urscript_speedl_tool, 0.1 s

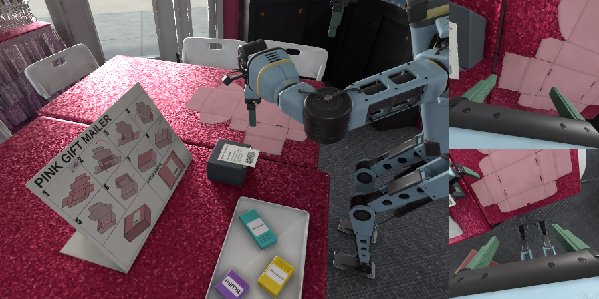R 346 309 944, 0 100 0, 41 0 91, 110. L 101 543 822, 10 99 11, 21 -13 97, 110. Base. Camera 669, 0 66 75, 100 1 0

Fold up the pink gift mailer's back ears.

speedl(in_tool([0.000, 0.000, 0.000, 0.00, 0.00, 0.00]), a=5) # right
rq_move(0) # right
speedl(in_tool([0.033, 0.050, -0.015, 0.29, 0.13, 0.12]), a=5) # left
rq_move(0) # left
set_base([0.000, 0.000, 0.00])
